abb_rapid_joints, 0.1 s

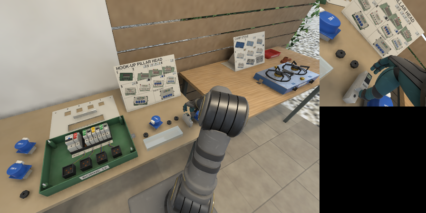R joints 48 18 2 113 52 33 -88, 423 -255 80, 0 0 -100, 100 0 0, 55, tips 13 6 105, 18 73 106, 3 73 106. Torso joints 507. Base. Camera 13 123 663, 65 -30 -70, -43 -90 0
MoveAbsJ [48.2,18.3,2.2,112.8,52.4,32.6,-87.8], vmax, fine, tool0;
g_MoveTo 54.9;
Set_thumb [12.5,5.5,104.6];
Set_index [17.7,73.3,105.6];
Set_middle [3.4,72.7,105.7];
Set_torso [507.4];
Set_base [0.0,0.0,0.0];

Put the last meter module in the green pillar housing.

MoveAbsJ [49.5,21.1,3.7,113.4,56.1,30.2,-92.6], vmax, fine, tool0;
g_MoveTo 47.2;
Set_thumb [12.5,8.8,104.6];
Set_index [17.7,70.8,105.6];
Set_middle [3.4,68.6,105.6];
Set_base [0.0,-0.1,0.0];
